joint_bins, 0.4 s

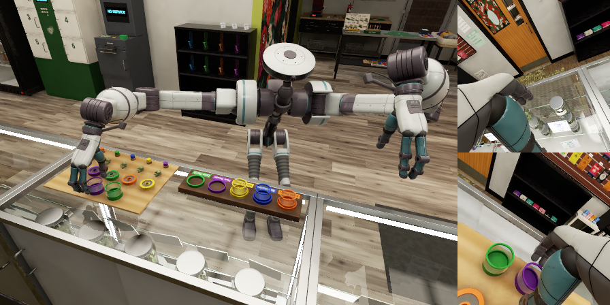R joints -6 94 58 84 81 -71 17, 690 -765 53, -1 0 -100, 94 -33 -1, 71, tips 21 10 154, 30 102 155, 6 101 155. L joints 146 39 -73 87 76 -95 45, 832 172 264, 0 0 -100, -100 0 0, 119, tips 21 14 152, 30 -130 154, 6 -130 154. Torso joints 282. Base. Camera 1462 -301 678, -84 2 -54, 1 100 2

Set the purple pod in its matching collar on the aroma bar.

128 128 127 129 128 129 128 125 128 132 128 128 124 128 128 122 128 128 128 128 128 128 128 128 255 128 128 128 128 128 128 128 128 128 128 128 128 128
